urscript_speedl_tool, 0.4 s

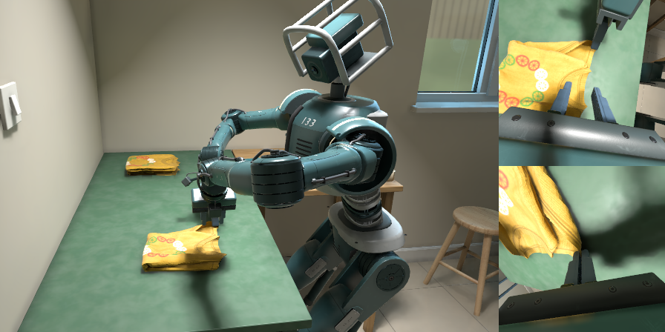R -90 592 1170, 8 92 -39, -17 40 90, 3. L -86 513 1029, -7 86 51, 98 -3 19, 36. Base. Camera 616, 1 33 95, 100 -3 0

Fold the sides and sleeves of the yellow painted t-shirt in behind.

speedl(in_tool([0.000, 0.000, 0.000, 0.00, 0.00, 0.00]), a=5) # right
rq_move(247) # right
speedl(in_tool([0.012, 0.051, 0.009, 0.06, -0.01, 0.03]), a=5) # left
rq_move(171) # left
set_base([0.000, 0.000, 0.000])
